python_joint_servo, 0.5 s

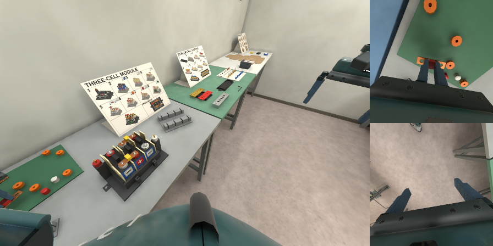R joints 121 63 -101 89 -77 107 -108, 451 -387 297, -1 -1 -100, 71 70 -1, 110. L joints 108 125 -110 108 -102 88 66, 184 591 57, 0 1 -100, 99 -15 0, 15. Torso joints 411. Base. Camera 113 9 497, 75 8 -66, 10 -99 0
right.servo_j([2.106, 1.099, -1.758, 1.551, -1.335, 1.874, -1.883])
right.gripper.move(0.110)
left.servo_j([1.885, 2.178, -1.927, 1.885, -1.775, 1.531, 1.160])
left.gripper.move(0.015)
torso.move(0.411)
base.move(0.000, 0.000, 0.000)

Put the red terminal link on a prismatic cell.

right.servo_j([2.103, 1.102, -1.760, 1.555, -1.337, 1.869, -1.883])
left.servo_j([1.947, 1.991, -1.887, 2.163, -1.683, 1.673, 1.454])
left.gripper.move(0.000)
torso.move(0.413)
